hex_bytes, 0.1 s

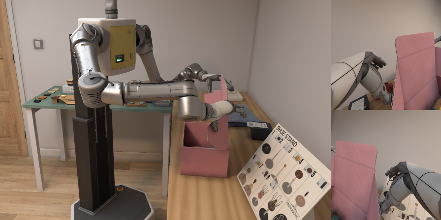R 256 398 1045, 41 75 53, 83 -55 13, 103, tips 9 -7 134, 25 112 135, 7 113 136, -11 113 131. L 299 397 1436, 27 74 -61, -77 55 32, 104, tips 9 8 133, 25 -112 135, 7 -113 135, -11 -114 131. Base. Camera 693, 1 33 95, 100 -2 0

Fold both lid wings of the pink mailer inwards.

82D7F882183085381D00080080080080080080080080080080080080082F7FC8217D385E7F4000800800800800800800800800800800800800800800800
